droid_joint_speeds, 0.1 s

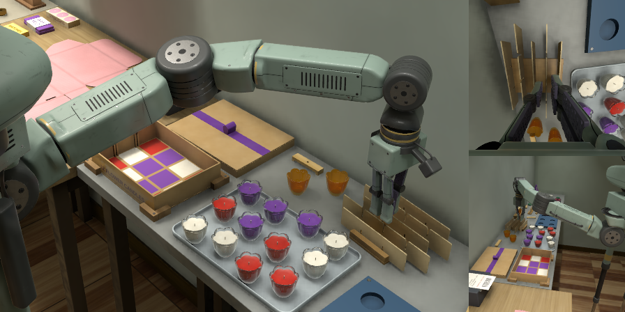R joints 23 106 95 59 74 94 33, 618 -517 86, 0 0 -100, -91 42 0, 16. Torso joints 588. Base. Camera -365 -751 877, 72 39 -58, 48 -88 0

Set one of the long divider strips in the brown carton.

[-0.01, -0.01, 0.00, 0.01, 0.00, -0.01, -0.01, 0.87, 0.000, 0.000, 0.000, 0.00]
